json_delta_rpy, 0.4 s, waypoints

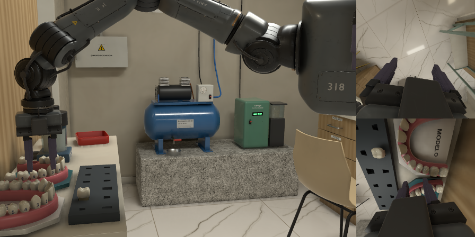R 389 -680 82, 0 0 -100, 71 -71 0, 39. L 321 12 319, 0 0 -100, 0 -100 0, 94. Base. Camera 1015 -56 333, -90 -40 -17, -41 91 0

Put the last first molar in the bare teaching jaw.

{"right": {"position": {"x": 1.8, "y": 35.8, "z": 0.3}, "rotation": {"roll": 0.2, "pitch": 0.1, "yaw": 49.9}}, "left": {"position": {"x": -0.1, "y": 0.0, "z": 0.2}}}
